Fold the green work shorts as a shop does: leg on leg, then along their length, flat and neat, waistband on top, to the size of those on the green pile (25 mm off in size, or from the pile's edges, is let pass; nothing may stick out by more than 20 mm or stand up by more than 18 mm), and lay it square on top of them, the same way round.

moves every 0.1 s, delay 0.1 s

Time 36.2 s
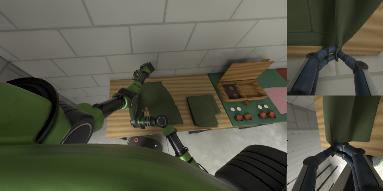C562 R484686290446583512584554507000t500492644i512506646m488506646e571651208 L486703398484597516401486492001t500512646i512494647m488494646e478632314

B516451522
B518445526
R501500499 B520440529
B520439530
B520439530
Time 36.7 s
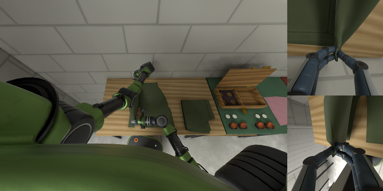C562 R483686290445583512584555507000t500492644i512506646m488506646e568651208 L485703399484597516401485492001t500512646i512494647m488494646e476632315

B519441528
B518446526
B515453523
B512461519
L497499499500500500500 B509471514
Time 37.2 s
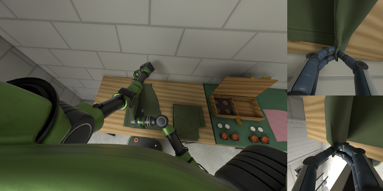C562 R482686290445582512583555507000t500492644i512506646m488506646e567651208 L484703398483597516402485492001t500512646i512494646m488494646e474632314

B506483508
hold
hold
hold
hold
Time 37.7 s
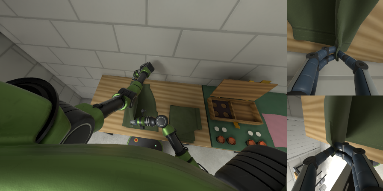C563 R482686290445583512584555507000t500492644i512506646m488506646e568651208 L484703398483597516402485492001t500512646i512494646m488494646e475632314

hold
hold
hold
hold
hold
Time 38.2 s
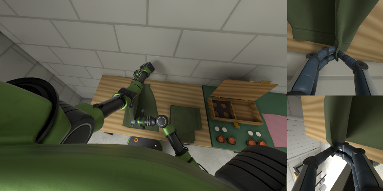C563 R483686290445583512583555507000t500492644i512506646m488506646e568651208 L484703398483597516402485492001t500512646i512494646m488494646e475632314

hold
hold
hold
hold
R500499499e499504501 L500498499e500503500
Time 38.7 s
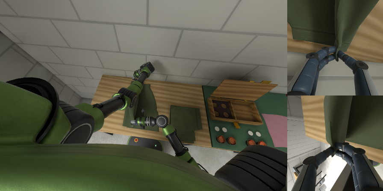C563 R483686290445583512584554507000t500492644i512506646m488506646e569651208 L485703398484597516402485492001t500512646i512494646m488494646e476632314

Re499509501 Le500509499
Re499515501 Le499516498
Re499519502 Le499521498
Re498522502 Le499523498
Re498523503 Le499523498
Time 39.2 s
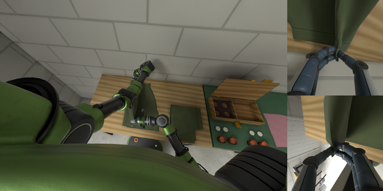C563 R483682290445583512584554507000t500492644i512506646m488506646e569651208 L485699398484597516402485492001t500512646i512494646m488494646e475633313

Re498522503 Le500522499
Re498520503 Le500519500
Re498516503 L500500499e500515501
R500500499 Le500509501
hold
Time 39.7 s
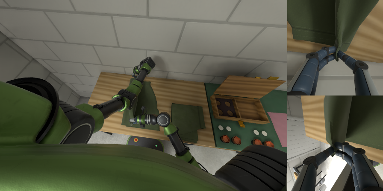C563 R483674290445583512584554507000t500492644i512506646m488506646e568651209 L485690398484597516402485492001t500512646i512494646m488494646e475634312

hold
hold
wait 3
R503503499 L502500499501501501500
R506506498499501500500 L504501499502502501500
R510509498 L506503498503503502500
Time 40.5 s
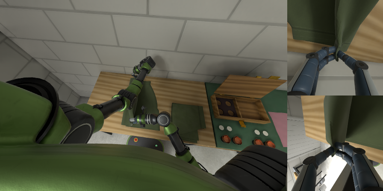C563 R483673290445583512584554507000t500492644i512506646m488506646e568651209 L485689398483597516402485492001t500512646i512494646m488494646e475634312

R512511497499502500500 L506504498503504503500
R514513497499502500500 L507505498504505503500
R515515497498502500500 L508505498504505503500
R516516497498502500500 L509506498505505503500
R517517496498502500500 L510506499505505504500
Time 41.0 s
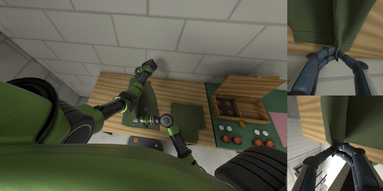C563 R488678290445583512584555504000t500492644i512506646m488506646e568650205 L488691398481596522402481497001t500512646i512494646m488494646e476635309

R518517496498502499500 L510507498505506504500
R518518497498503499500 L510507498505507504500
R518518497498503500500 L509508498505507504500
R518519497498503500500 L509509498506506504500
R518518497497502499500 L509509498505506504500
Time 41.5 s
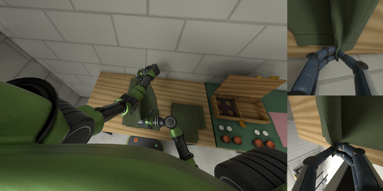C562 R496686289446583511584555499000t500492644i512506646m488506646e566649199 L492694398478593530403475504001t500512646i512494646m488494646e478637306

R518519497497502498500 L509509499505505504500
R517518497497502498500 L508509499504504504500
R517518497497502498500 L508509499504504503500
R516517497498502498500 L507509498504503503500
R515516497498502498500 L507508498504503503500
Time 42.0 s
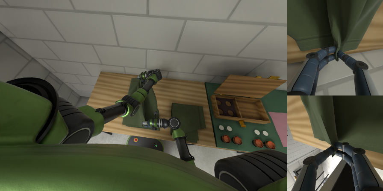C562 R504694288447585509584553494000t500492644i512506646m488506646e562648197 L496699398475589538405469509001t500512646i512494646m488495646e480637304

R514516497498502498500 L506508498504503503500
R513514497498502499500 L505507499503503502500
R511513497498501499500 L504507499503503502500
R510512498498501499500 L504507499503503502500
R509510498498501499500 L504506499503503502500
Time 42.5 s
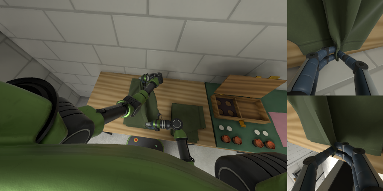C562 R510701287449586508585551490000t500492644i512506646m488506646e559648195 L498702397473586544407465511001t500512646i512494646m488495646e481637303

R507508498 L503505500
R504505498499501499500 L502503500501501501500
hold
hold
hold
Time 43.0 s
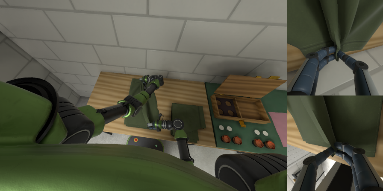C562 R513704287450586507586550488000t500492644i512506646m488506646e557648196 L500704397472584546408463513001t500512646i512494646m488495646e483637303

hold
R501499498 L499499499
R503499497
R505500496 L499499498
R505500495 L500499498
R506500494 L500499497
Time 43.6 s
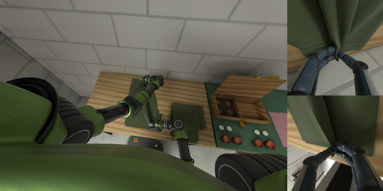C562 R515704286451587507586550488000t500492644i512506646m488506646e556648195 L500705397472584546408463513001t500512646i512494646m488495646e483637303

R506499494 L500499497500501500500
R505499495 L500499497
R504499495
hold
hold
